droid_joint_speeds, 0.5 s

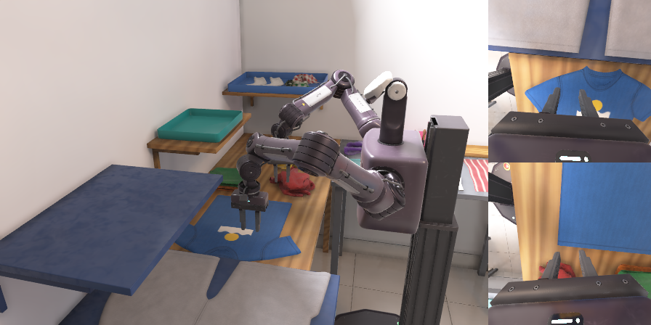R joints 140 36 -129 114 -69 33 -121, 442 -178 906, -1 0 -100, 98 19 -1, 36. L joints 141 36 -133 108 -70 34 62, 466 208 909, 0 0 -100, 100 -1 -1, 36. Torso joints 569. Base. Camera 138 1322 1624, 27 -88 -39, -96 -28 -3

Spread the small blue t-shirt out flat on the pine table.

[-0.26, 0.02, -0.05, -0.14, 0.07, -0.22, 0.25, 0.67, -0.32, 0.05, 0.07, -0.04, 0.05, -0.27, 0.00, 0.67, 0.003, 0.000, 0.000, 0.000]
